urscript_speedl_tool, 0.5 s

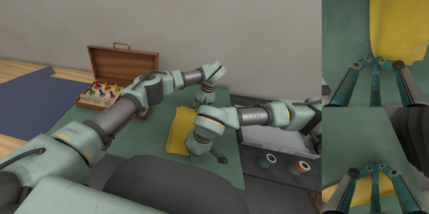R 134 515 199, -1 100 0, -98 -1 -20, 0, tips 0 -6 146, 5 2 147, -10 5 146. L 212 516 437, 0 100 0, -98 0 -21, 1, tips 0 9 147, 8 -3 149, -7 -3 149. Base. Head 15 48. Camera 1387, 0 75 67, 100 0 0

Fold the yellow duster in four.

speedl(in_tool([0.000, 0.000, 0.000, 0.00, 0.00, 0.00]), a=5) # right
rq_move(182) # right
set_thumb([0.000, -0.072, 0.016]) # right
set_index([0.081, 0.048, 0.026]) # right
set_middle([-0.066, 0.039, 0.023]) # right
speedl(in_tool([0.000, 0.000, 0.000, 0.00, 0.00, 0.00]), a=5) # left
rq_move(180) # left
set_thumb([0.000, 0.073, 0.018]) # left
set_index([0.081, -0.047, 0.027]) # left
set_middle([-0.088, -0.050, 0.028]) # left
set_base([0.000, 0.000, 0.000])
set_head([0.00, 0.00])
